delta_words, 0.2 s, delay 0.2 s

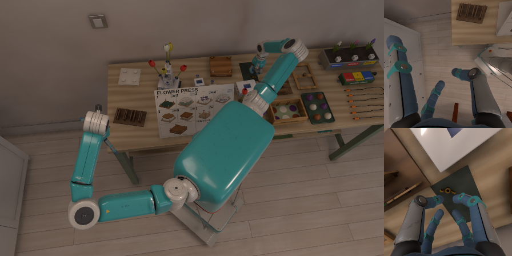R 463 1334 1085, 1 100 0, -39 1 92, 28, tips 0 -20 123, 21 0 123, 0 21 123, -21 0 123. L -335 979 445, -25 94 21, 64 0 76, 24, tips 0 19 123, 94 0 110, 0 -18 123, -96 0 108. Base. Camera 1390, 4 89 45, 100 -4 0

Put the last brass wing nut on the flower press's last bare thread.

R left 5 down 31 near 14 tipnear 1 cw 1 close 9t500505498i492500497m500493497r506500497 L right 0 open 1t500499500i502500498m500499500r500500500 B500500500
